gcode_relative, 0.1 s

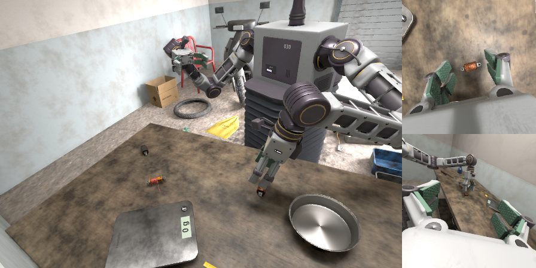R 499 -95 1171, 7 99 -15, 100 -6 4, 112. L 564 369 982, 19 -28 -94, -83 -57 0, 72. Camera 889 673 1415, -37 -74 -56, -85 51 -11

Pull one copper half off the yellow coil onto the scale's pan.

T2 G91 G1 X0.1 Y-1.1 Z-6.6
